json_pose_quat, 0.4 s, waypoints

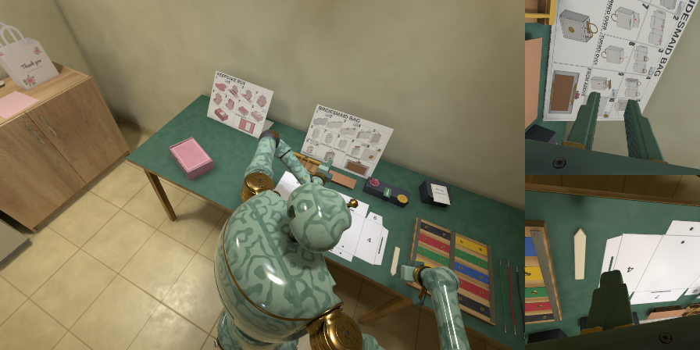R 499 -163 151, 17 42 -89, -86 50 7, 0. L 536 382 163, 84 52 -17, 10 16 98, 27. Base. Camera -141 -222 1109, 28 56 -78, 91 -41 3
{"right": {"position": [0.499, -0.163, 0.151], "rotation": [0.184, -0.477, 0.847, 0.147], "gripper": 0.000}, "left": {"position": [0.536, 0.382, 0.163], "rotation": [0.336, 0.343, 0.682, 0.551], "gripper": 0.027}, "base": [0.000, 0.000, 0.000]}

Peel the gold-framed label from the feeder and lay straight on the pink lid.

{"left": {"position": [0.536, 0.383, 0.163]}, "base": [0.050, -0.045, -0.020]}
